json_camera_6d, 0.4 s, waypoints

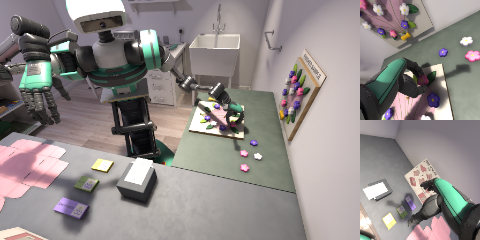R -360 -37 506, 7 76 65, 19 63 -75, 96, tips 15 -12 123, 21 106 124, 4 106 125, -13 107 122, -28 104 102. L 283 13 885, 5 76 65, -99 10 -4, 28, tips 15 -25 124, 24 -68 125, 6 -68 125, -10 -43 56, -22 -42 50. Base. Camera 667, -7 -76 -65
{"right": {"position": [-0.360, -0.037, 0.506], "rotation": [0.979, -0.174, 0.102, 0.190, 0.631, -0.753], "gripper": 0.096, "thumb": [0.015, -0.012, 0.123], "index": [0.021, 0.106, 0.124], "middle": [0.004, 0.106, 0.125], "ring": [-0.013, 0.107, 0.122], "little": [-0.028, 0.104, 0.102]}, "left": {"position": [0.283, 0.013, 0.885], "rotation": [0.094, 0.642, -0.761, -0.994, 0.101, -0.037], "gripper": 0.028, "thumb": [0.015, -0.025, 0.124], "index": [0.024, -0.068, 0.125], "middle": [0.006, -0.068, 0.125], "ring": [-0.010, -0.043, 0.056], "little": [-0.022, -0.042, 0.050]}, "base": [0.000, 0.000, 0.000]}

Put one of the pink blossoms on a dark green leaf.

{"right": {"position": [-0.360, -0.038, 0.506], "rotation": [0.979, -0.175, 0.102, 0.191, 0.630, -0.753], "gripper": 0.096, "thumb": [0.015, -0.012, 0.123], "index": [0.021, 0.106, 0.124], "middle": [0.004, 0.106, 0.125], "ring": [-0.013, 0.107, 0.122], "little": [-0.028, 0.104, 0.102]}, "left": {"position": [0.284, 0.018, 0.889], "rotation": [0.093, 0.643, -0.760, -0.994, 0.103, -0.034], "gripper": 0.013, "thumb": [0.016, -0.039, 0.121], "index": [0.023, -0.061, 0.124], "middle": [0.006, -0.062, 0.123], "ring": [-0.010, -0.042, 0.056], "little": [-0.021, -0.042, 0.050]}, "base": [0.000, 0.000, -0.001]}
